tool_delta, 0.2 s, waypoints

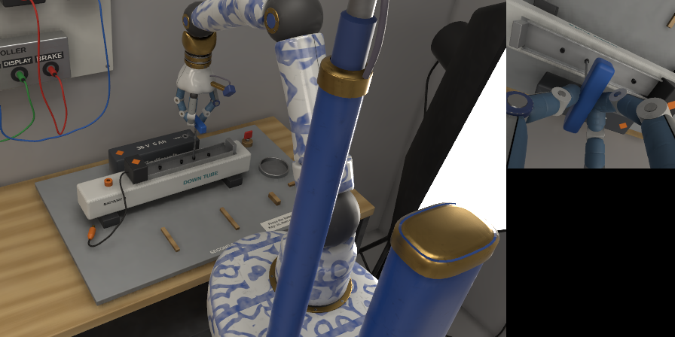R -55 751 1142, 0 100 -1, -89 -1 -46, 9, tips 0 -18 145, 6 8 142, -4 8 141. Base. Camera 1797, 7 61 79, 99 -11 0

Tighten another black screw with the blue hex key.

R498499500499500555527t500536474i469477463m530477465 B500500500
